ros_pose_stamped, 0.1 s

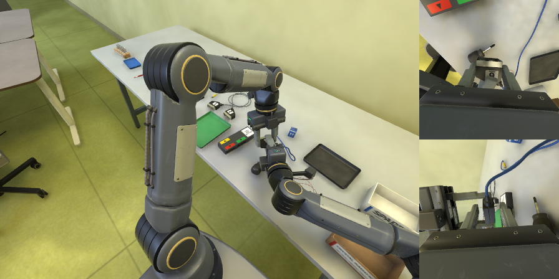R 489 182 918, 75 63 -22, -6 -26 -96, 42. L 494 195 920, -6 -26 -96, 84 -54 10, 50. Camera 32 52 1438, 49 43 -76, 66 -75 0
right_pose: {position: {x: 0.4886, y: 0.1823, z: 0.9185}, orientation: {x: -0.733, y: 0.272, z: -0.309, w: 0.542}}
right_gripper: {position: 0.0421}
left_pose: {position: {x: 0.4945, y: 0.1953, z: 0.9198}, orientation: {x: 0.872, y: 0.470, z: -0.089, w: 0.103}}
left_gripper: {position: 0.0499}

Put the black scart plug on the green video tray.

right_pose: {position: {x: 0.4837, y: 0.1790, z: 0.9196}, orientation: {x: -0.732, y: 0.272, z: -0.309, w: 0.542}}
left_pose: {position: {x: 0.4945, y: 0.1951, z: 0.9200}, orientation: {x: 0.872, y: 0.470, z: -0.089, w: 0.104}}
left_gripper: {position: 0.0319}
